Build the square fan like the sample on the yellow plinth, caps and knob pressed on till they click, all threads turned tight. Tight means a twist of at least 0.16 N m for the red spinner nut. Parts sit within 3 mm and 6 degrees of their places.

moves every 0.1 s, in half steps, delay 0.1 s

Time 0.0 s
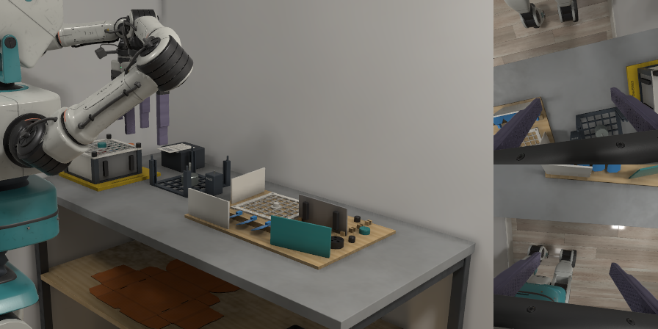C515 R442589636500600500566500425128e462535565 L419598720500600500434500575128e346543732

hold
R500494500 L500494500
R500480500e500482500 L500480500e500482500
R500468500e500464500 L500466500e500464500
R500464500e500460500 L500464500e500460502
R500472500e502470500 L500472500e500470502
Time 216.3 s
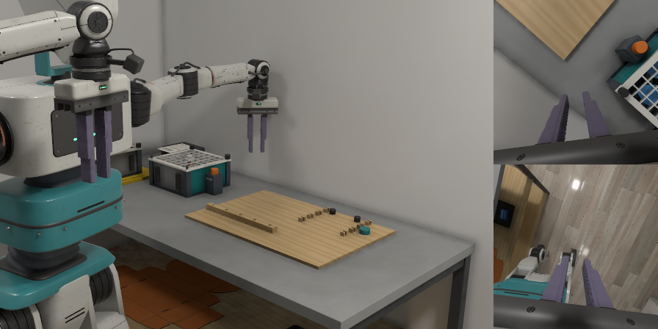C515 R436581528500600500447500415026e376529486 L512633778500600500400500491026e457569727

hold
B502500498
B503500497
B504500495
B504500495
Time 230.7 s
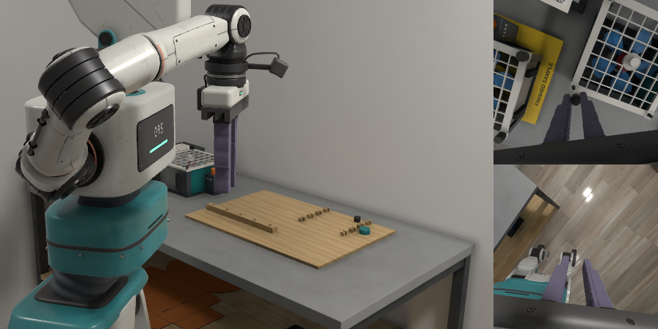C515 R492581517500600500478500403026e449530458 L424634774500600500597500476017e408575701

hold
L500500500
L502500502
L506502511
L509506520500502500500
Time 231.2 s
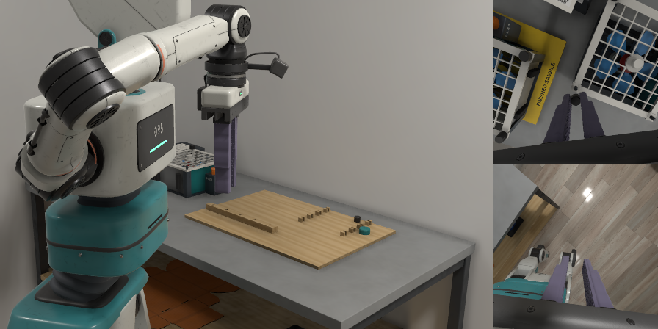C515 R492581517500600500478500403026e449530458 L425634775500600500597500476017e410575702

L505510517
L502514509
L502516502
L502514500
L500514500
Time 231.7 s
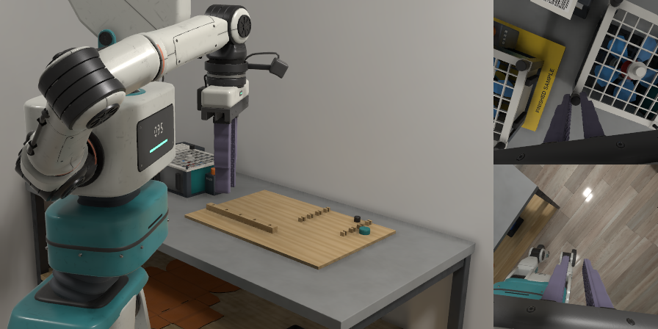C515 R492581517500600500478500403026e449530458 L426637777500600500597500475017e413576703

L500512500500500498500
L500508500
hold
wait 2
L500508500
L500514500
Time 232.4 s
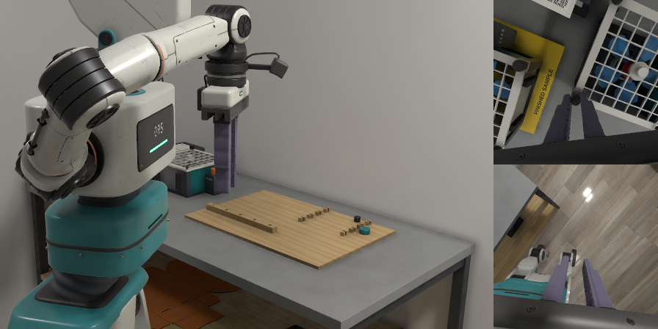C515 R492581517500600500478500403026e449530458 L426639777501600500597499475017e413577703

L500522500
L500526502
L500526502
hold
hold
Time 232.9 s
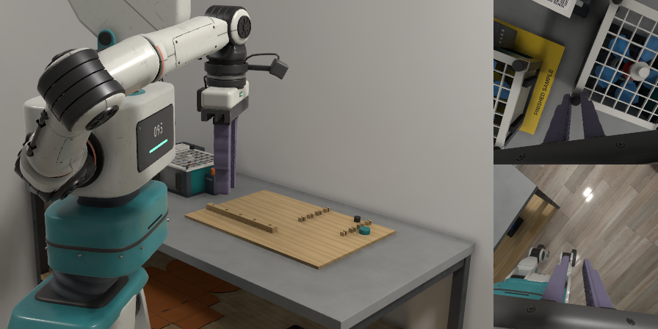C515 R492581516500600500478500403026e449530458 L426640777501600501597500475017e413577703

hold
L500510500
L500500500
L500498500
hold
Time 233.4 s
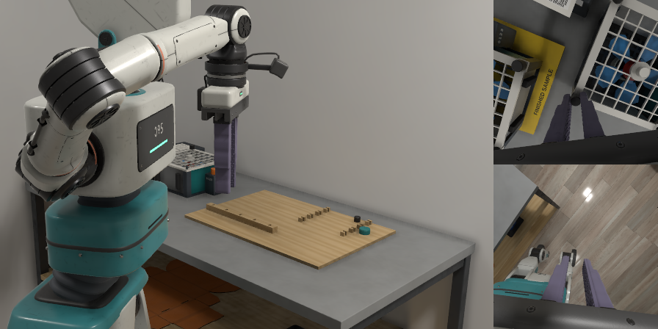C515 R492581517500600500478500403026e449530458 L426640777501600500597499475017e412577703

hold
L500498500500500500510
hold
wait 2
L500498500
hold
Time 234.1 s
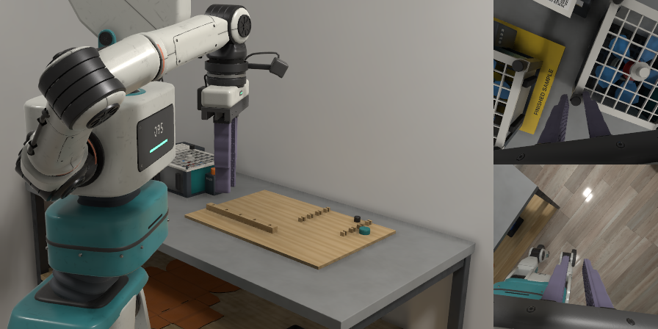C515 R492581517500600500478500403026e449530458 L425639777501600501597500475027e412577703

L502492500
L500480500
L509470496500504500500
L525468484500508500500
L554472469500516500500
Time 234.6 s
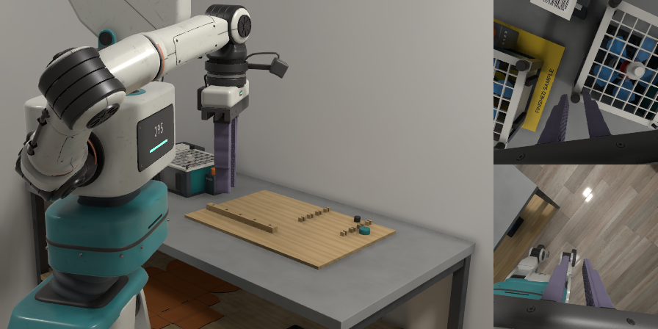C515 R492581517500600500478500403026e449530458 L427634777501600501596499473027e411574703

L584482454498526500500e487510492
L604492442498534500500e493516495
L613498439500536500500e504512503
L613502437498536500500e513508506
L613506437498536500500e524510513
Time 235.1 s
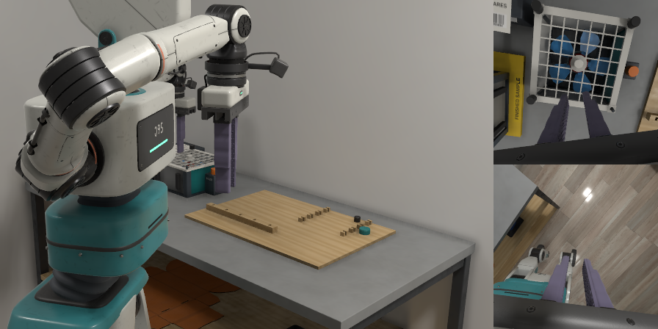C515 R492581517500600500478500403026e449529458 L453631763500600501585500447027e410577702

L615506438498536500503e530492516
L615508438498536500500e537480519
L613510437498536500500e545486520
L613510437498536498500e551500520
L613510437498536498500e563504522
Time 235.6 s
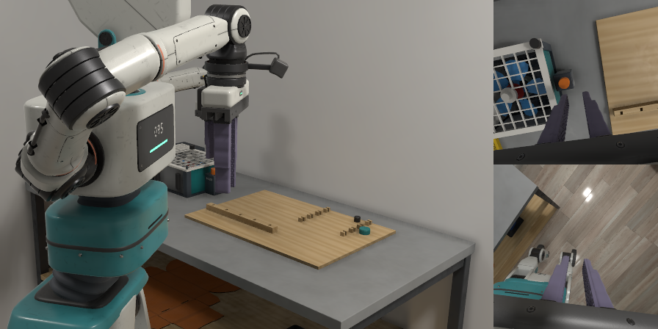C515 R492581517500600500478500403026e449529458 L484633745500600500562500422030e422575707

L613512439500536498500e573498522
L613514439500536500500e580496519
L613512439500534500500e585494514
L611514439498534500500e590496508
L613512439498536498500e593494503
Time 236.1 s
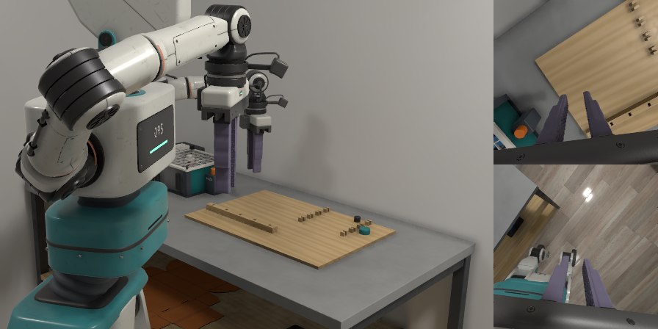C515 R492581517500600500478500403026e449530458 L515636728499600500532500405030e445573711

L611514439500536498500e598494496
L611516439500536498500
L611516439500536498500
L613518439500534498500
L613518439500534498500
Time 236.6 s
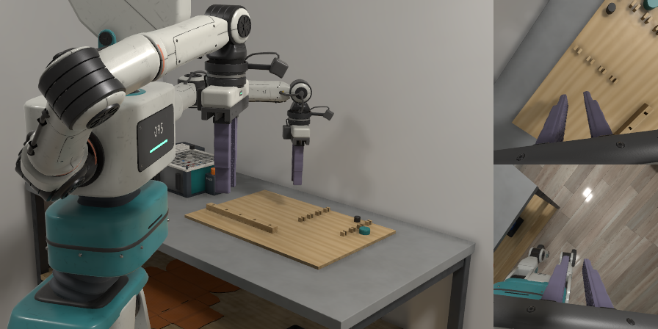C515 R492581517500600500478500403026e449530458 L546641711500600500498500400030e474572707

L613520439500536498500
Re500500500 L608522441500536498503e607500436
L604522442500532498500
L588520453500526498500
L556520470500518498500
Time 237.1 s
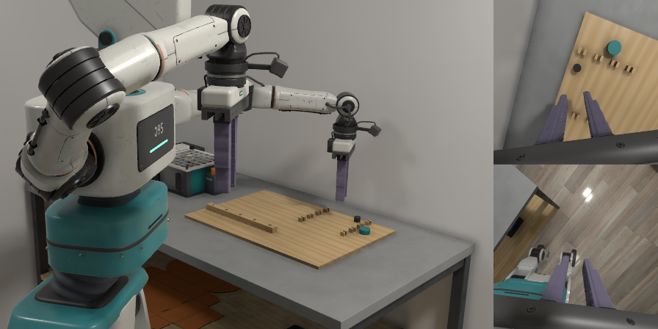C515 R492581517500600500477500403026e449530458 L575647694500600499466499406030e503574688

L531514485500510498503
hold
hold
L500500502
hold
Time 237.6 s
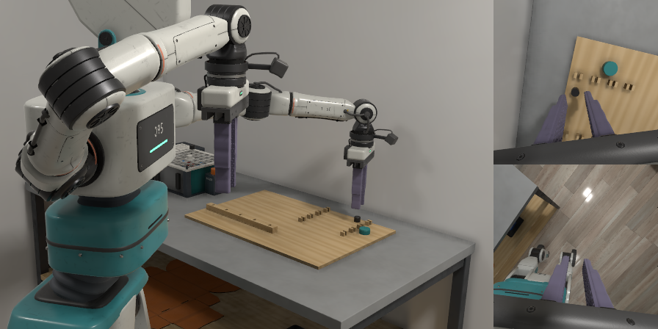C515 R492581517500600500478500403026e449530458 L581649691500600499460499408033e507575684

hold
hold
L500512500502502500500
L502526500
L502538500
L502542500
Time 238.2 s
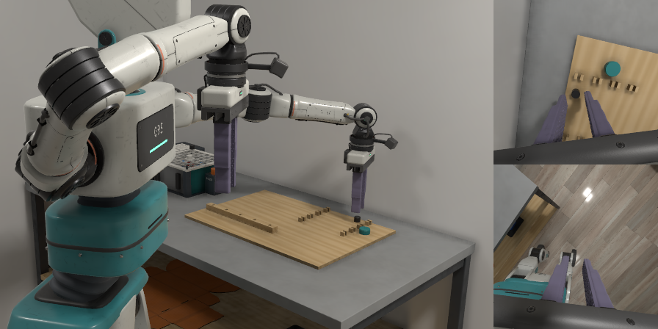C515 R492581517500600500478500403026e449530458 L581654691500600500460500409033e507577683

L500536500
L500524498
L500512500
hold
hold
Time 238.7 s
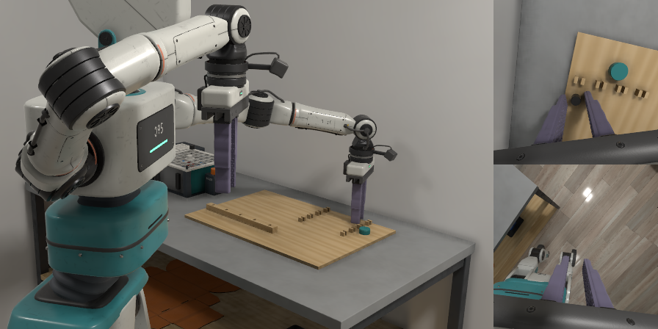C515 R492581517500600500478500403026e449530458 L582660691500600500459500409033e508579682

L500498500500500500467
hold
L500500500
hold
hold
hold
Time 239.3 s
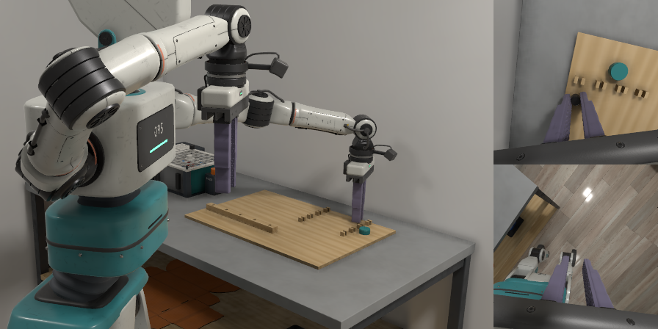C515 R492581517500600500478500403026e449530458 L582660691500600500460500409017e508579682

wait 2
L500486500
L500470500
L500452500
L493440503
L469440513500496500500
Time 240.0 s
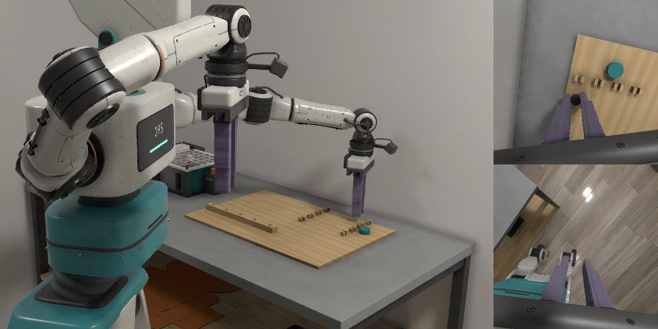C515 R492581517500600500478500403026e449530458 L582652691500600500459500409017e507575684

L438452525500490500500
L410462538500486500500
L392468545498482502500
L383474548498482502500
L381478549498482502500
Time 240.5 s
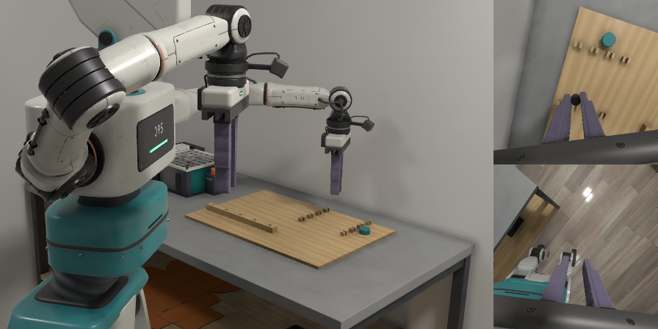C515 R492581517500600500478500403026e449530458 L560640701501600501471501404017e481572704

L381482549498482502500
L381484549499482504500
Re500500500 L381486549499482504500e389512518
L381488551500482502500e388516510
L381488549498482502500e390516500
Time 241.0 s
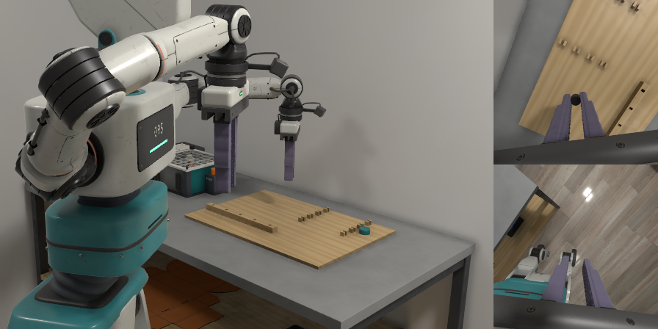C515 R492581517500600500478500403026e449530458 L527635714501600500488501401017e449574711

L381488549500482502500e392510492
L381490549500482502500e397512483
L381492549500482502500e406508479
L383496550500480502500e409484473
L381494551500480502500
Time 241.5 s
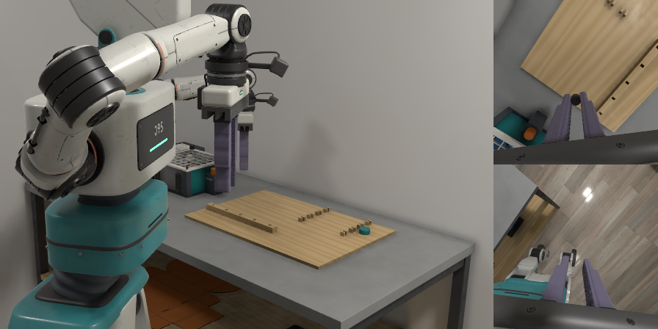C515 R492581517500600500477500403026e449530458 L494633728501600500505500400017e420576706

L383492550500482500500
L381498549500482502500e432496463
L385500548500482502500e440504463
L396504544500484500500e451504467
L423508533502488500500e469502478
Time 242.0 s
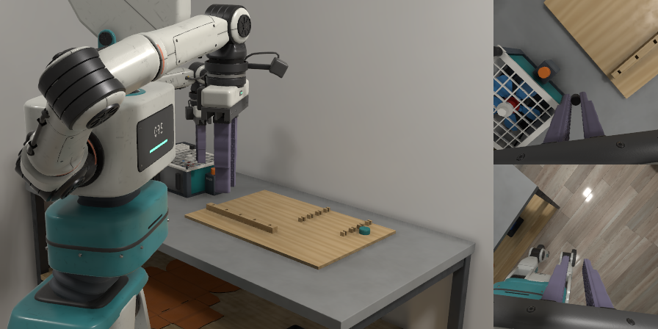C515 R492581517500600500478500403026e449530458 L462632742501600499523499403017e401575696

L452512520502492502500
L478508510
hold
hold
hold
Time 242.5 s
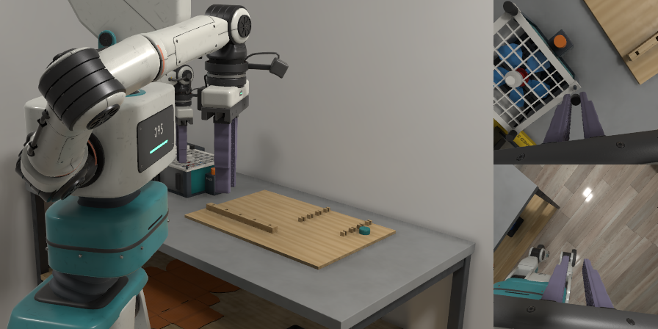C515 R492581517500600500478500403026e449530458 L453633746500600500528500404017e399575694

L514502503
L524506504498502500500
L520512504
L512514502
L504514501
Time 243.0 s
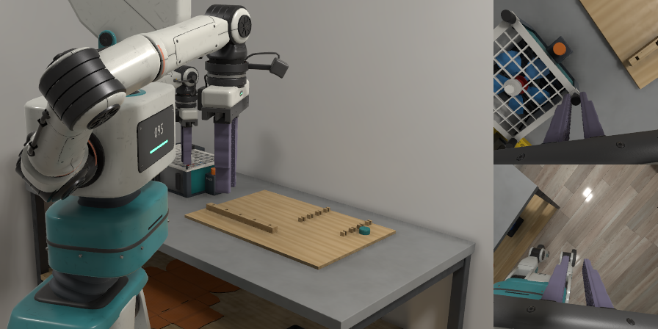C515 R492581517500600500478500403026e449530458 L457636746500600499527499404017e402575697

L502514500
L500514500
L500514500
hold
hold
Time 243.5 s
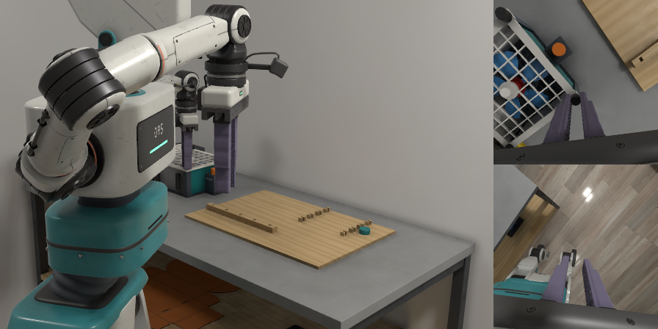C515 R492581517500600500478500403026e449530458 L457639746500600499527499404017e402576696

hold
L500508500
L502516500
L500522500
L500526500
L500528500
hold
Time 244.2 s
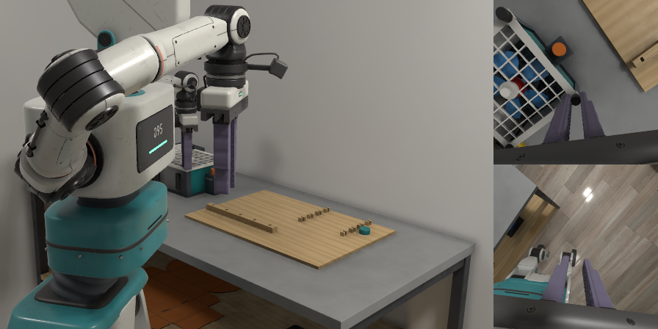C515 R492581517500600500478500403026e449530458 L457639746500600500527500404017e401576696

hold
hold
L502510500e502510500
L502500500
L502498500
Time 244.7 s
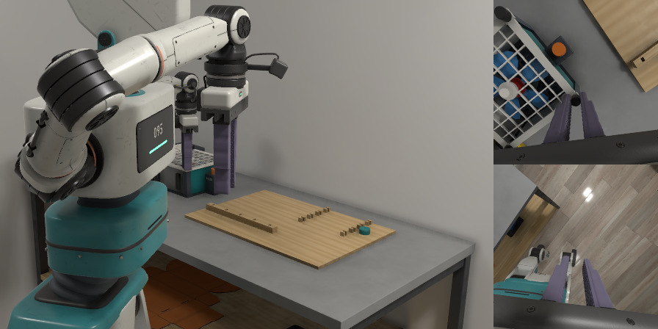C515 R492581517500600500478500403026e449530458 L457640746500600500527500404017e402577696

hold
hold
hold
L502496500500500500510
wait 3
L500498500
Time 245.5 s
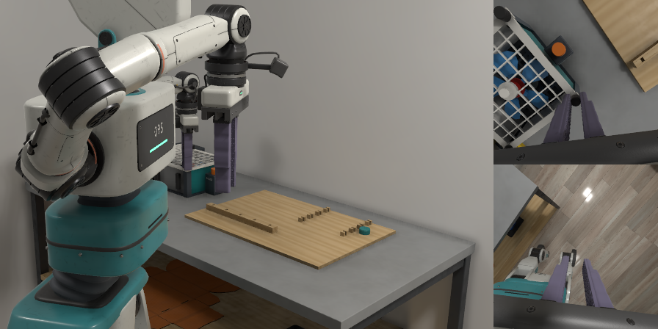C515 R492581517500600500478500403026e449530458 L457639747500600500527500404022e402577696

L498500498
L498500500
L498488500
L502474498
L516468489500504500500
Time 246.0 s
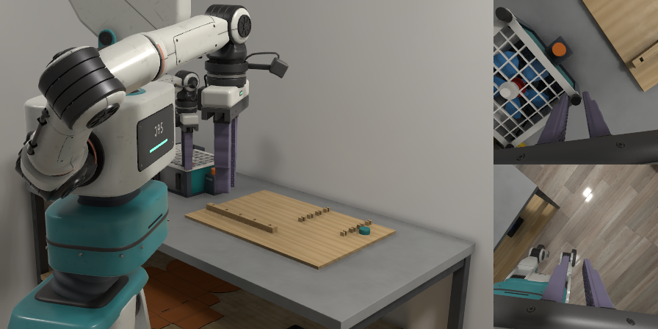C515 R492581517500600500478500403026e449530458 L457637746500600500527500404027e402575697

L537466478500508500503
L566476459500514500500e523494516
L592488444500520500504e540504526
L605496436500522500500e553500532
L610502435500524500500e563496534
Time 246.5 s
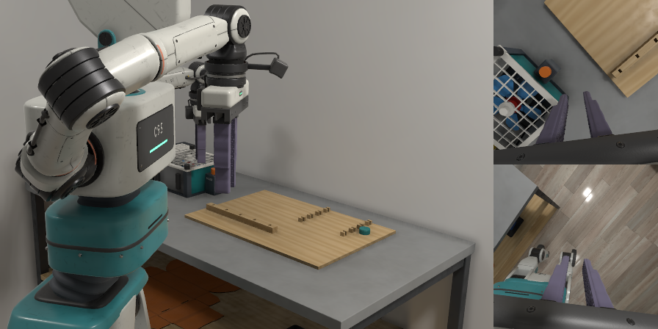C515 R492581517500600500478500403026e449530458 L474631736500600500514500401031e410574702

L610506433500524500500e571500533
L610508433498524500503e577498532
Re500504498 L608510434498524498500e584500528
L608512434498522498500e589500522
L608512434500522498500e596496518
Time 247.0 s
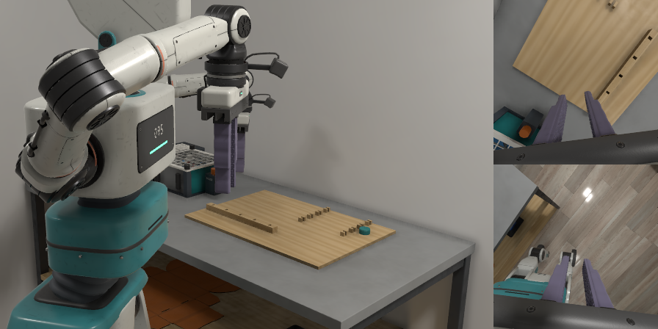C515 R492581517500600500478500403026e449530458 L504633718500600500491500400034e433573710

L608514434500524500503e604496511
L608516434500524500500e607496503
L608516434498522498500e607496495
L608516434498522498500
L608518434500524498504
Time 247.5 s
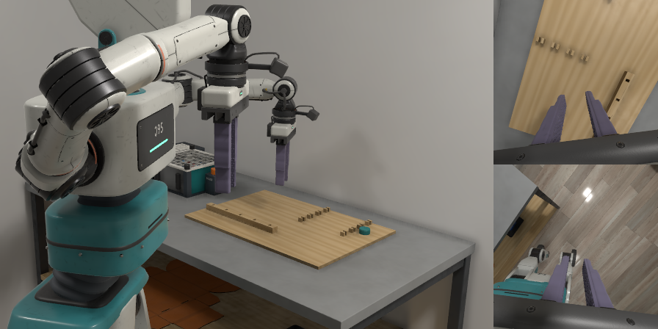C515 R492581517500600500477500403026e449530458 L534637699499600499470499405037e463572710

L608520434500524498500
L608520434500522498500
L608520434500522498500
L607522436500524498503
L603524439500522498500
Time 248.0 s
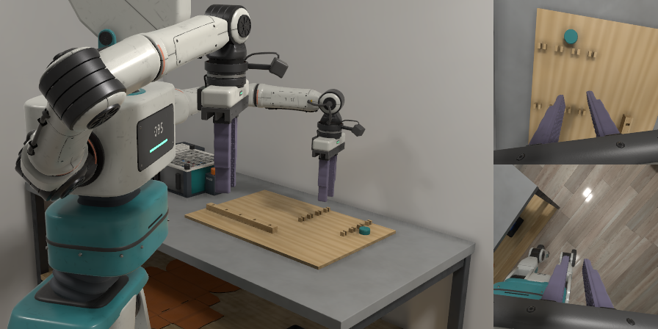C515 R492581517500600500478500403026e449530458 L563643681499600500450499414044e494573696

L594526444501520496500e585504426
L568524460501516496500
L543518477500510498500
L520512493
L506504499
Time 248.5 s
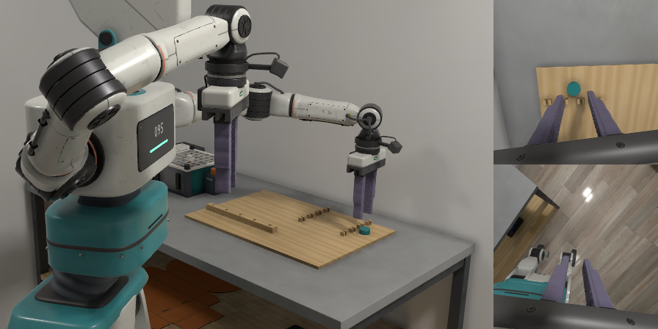C515 R492581517500600500478500403026e449530458 L582649669499600500438499422044e509575681

hold
hold
L502512500500500498500
L504524501
L502538500
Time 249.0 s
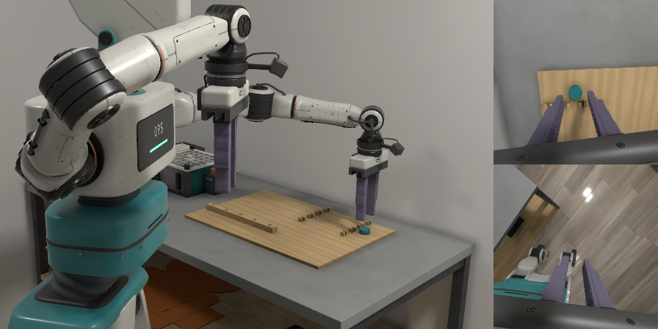C515 R492581517500600500478500403026e449530458 L583651669500600500438500422044e509576681

L502544500
L500536500
L500522500
L500510500
L500504500
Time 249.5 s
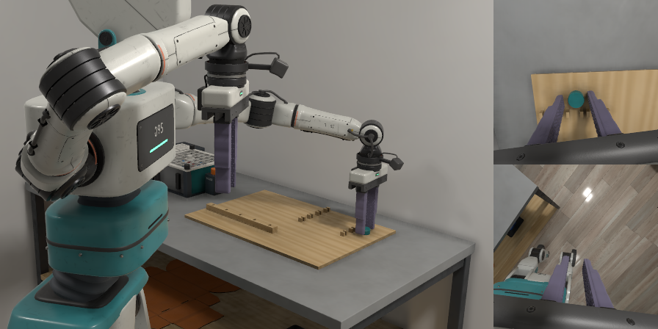C515 R492581517500600500478500403026e449530458 L583660669500600500438500422044e509579680

hold
L500500500500500498460
L500500500500500498460
L500500502500500500460
L500500502500500502460
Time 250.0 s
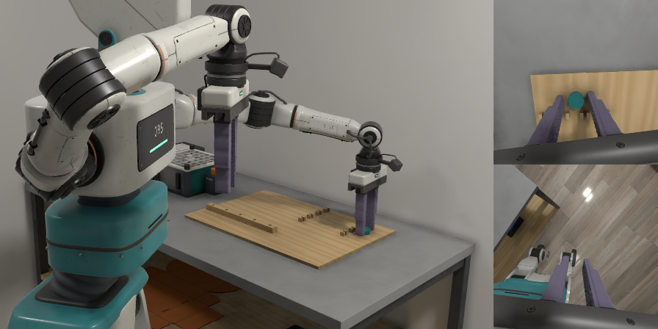C515 R492581517500600500478500403026e449530458 L583660669501600500438501422030e509579681

hold
hold
hold
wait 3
L500486500
L500470500
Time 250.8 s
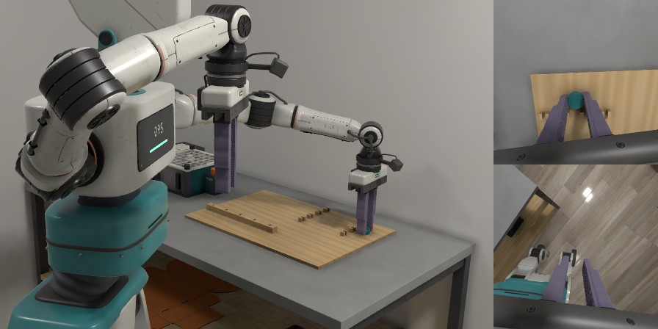C515 R492581517500600500478500403026e449530458 L583659669500600500438500422029e509579680

L500452500
L495440503
L476444520500494500500
L452454540500486500500
L428464562498478500500
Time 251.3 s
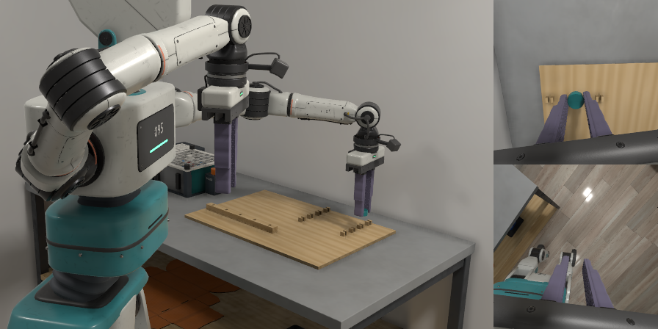C515 R492581517500600500478500403026e449530458 L578645674501600500442501419029e503574688

L411470575498474502500
L404476580500472502500
L404480582500472502500
L404484582500470502500
L401484584500470502500
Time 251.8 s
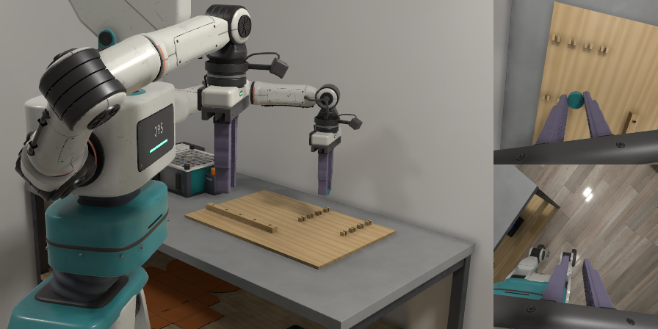C515 R492581517500600500478500403026e449530458 L552638696502600500465501406029e477572706

L401486584500472502500
L404488582500472502500
Re500500500 L404490582500472502500e408506514
L402490582500472502500e411510508
L404490582500472502500e416506503
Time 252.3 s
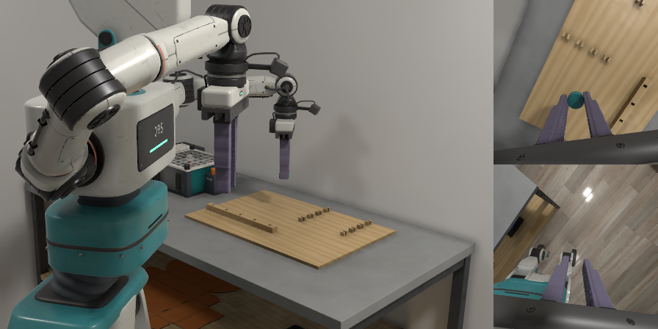C515 R492581517500600500478500403026e449530458 L525635719501600500492500400029e450573711

L403490584500472502500e423506496
L403492584500470500500
L403492584502470500500
L401492584502472502500
L404494582500472502500e455500490
